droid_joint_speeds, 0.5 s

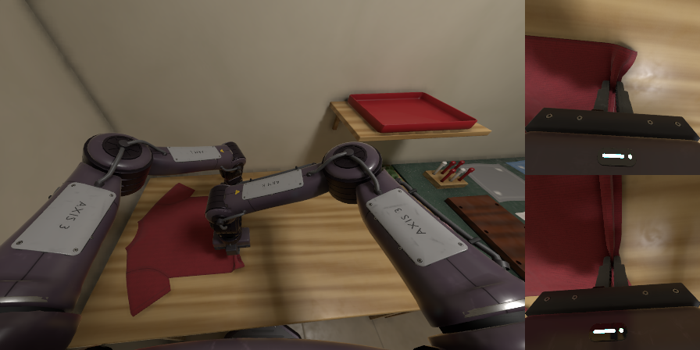R joints 89 -8 -115 84 -66 1 -2, 383 96 15, 0 0 -100, 8 -100 0, 4. L joints 93 10 -127 62 -58 19 -29, 582 109 15, 0 -1 -100, 8 -100 1, 11. Torso joints 731. Base. Head 0 45. Camera 136 1 644, 70 0 -71, 0 -100 0

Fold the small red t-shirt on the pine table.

[0.04, 0.08, 0.03, 0.12, -0.02, -0.02, 0.03, 0.95, 0.04, -0.01, 0.03, 0.04, -0.04, -0.01, 0.04, 0.95, 0.000, 0.000, 0.000, 0.000, 0.00, 0.00]
